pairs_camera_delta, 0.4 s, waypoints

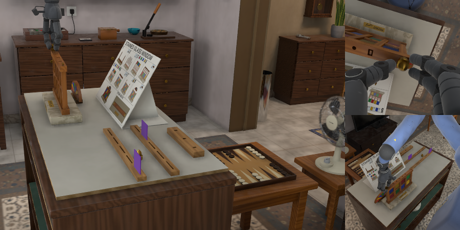R -508 -301 1813, -4 94 33, -57 -30 77, 25, tips 0 -24 176, 15 23 178, -15 23 178. Base. Camera 610, 4 -94 -34

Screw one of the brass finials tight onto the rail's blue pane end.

position x=+1 y=+0 z=+2 rotation rx=+1.7 ry=-40.0 rz=-14.1 grip=+1 thumb thumb_x=+0 thumb_y=+0 thumb_z=+0 index index_x=+0 index_y=+0 index_z=+0 middle middle_x=+0 middle_y=-1 middle_z=+0 | base forward=+0 left=+0 turn_left=+0.0
